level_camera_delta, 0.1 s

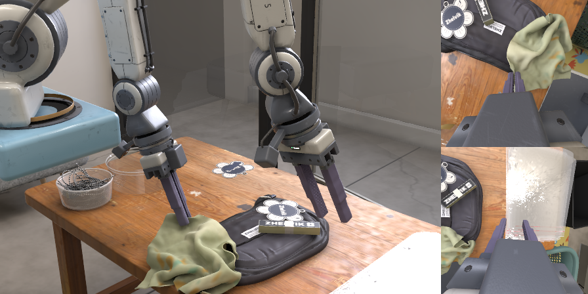R 161 416 785, 37 93 4, 63 -22 -75, 36. L -79 509 949, 31 95 -11, -34 0 -94, 3. Camera 1018, -1 36 93, 100 2 0

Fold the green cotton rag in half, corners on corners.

R500500500 L499497501500500500497
